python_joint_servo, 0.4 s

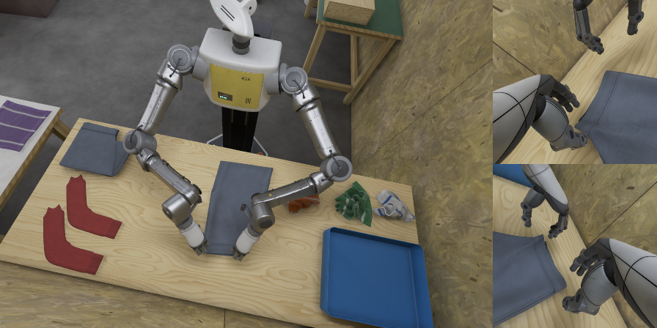R joints 56 29 -52 90 51 -65 18, 723 -18 126, -1 0 -100, 72 69 -1, 49, tips 13 18 134, 25 84 136, 7 84 135, -11 84 131. L joints 58 50 -73 100 43 -51 52, 710 154 87, 0 0 -100, -92 40 0, 50, tips 13 -18 134, 25 -84 135, 6 -84 135, -11 -84 131. Torso joints 756. Base. Camera 823 118 1150, -43 -1 -90, -18 98 8
right.servo_j([0.971, 0.499, -0.902, 1.566, 0.882, -1.131, 0.318])
right.gripper.move(0.049)
right.move_thumb(0.013, 0.018, 0.134)
right.move_index(0.025, 0.084, 0.136)
right.move_middle(0.007, 0.084, 0.135)
right.move_ring(-0.011, 0.084, 0.131)
left.servo_j([1.017, 0.866, -1.280, 1.739, 0.742, -0.890, 0.901])
left.gripper.move(0.050)
left.move_thumb(0.013, -0.018, 0.134)
left.move_index(0.025, -0.084, 0.135)
left.move_middle(0.006, -0.084, 0.135)
left.move_ring(-0.011, -0.084, 0.131)
torso.move(0.756)
base.move(0.000, 0.000, 0.000)

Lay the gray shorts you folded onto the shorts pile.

right.servo_j([0.925, 0.365, -0.956, 1.417, 0.685, -1.062, 0.453])
right.move_thumb(0.014, 0.019, 0.134)
right.move_index(0.025, 0.083, 0.136)
right.move_middle(0.007, 0.083, 0.135)
left.servo_j([0.987, 0.842, -1.285, 1.704, 0.709, -0.864, 0.899])
left.gripper.move(0.049)
left.move_index(0.025, -0.083, 0.135)
left.move_middle(0.006, -0.083, 0.135)
